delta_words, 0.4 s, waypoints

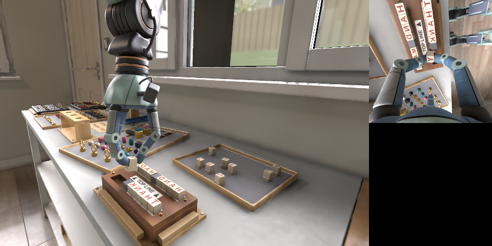R -101 155 344, -3 98 -18, -100 -4 -6, 81, tips 0 -16 147, 15 7 147, -97 56 127. Base. Camera 1003, 1 25 97, 100 -2 0

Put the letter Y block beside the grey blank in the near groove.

R left 15 down 6 near 7 tipnear 1 ccw 10 tipleft 2 close 15t500502498i497497499m500500499 B500500500
